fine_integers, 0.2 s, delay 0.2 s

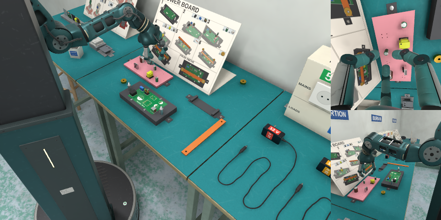R 171 -468 83, 2 -14 -99, 24 96 -13, 31, tips 0 -24 153, 20 12 152, -20 12 152. Base. Camera -781 -198 754, 67 -22 -71, -33 -94 -2
17105,-46833,8265,3793,30741,-2082,3068,0,-2388,15262,2027,1170,15210,-2046,1181,15243,0,0,0

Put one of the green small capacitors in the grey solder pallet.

18027,-47181,5638,1521,31361,33,3035,0,-2349,15260,2001,1094,15202,-2078,1142,15238,-12,1,1
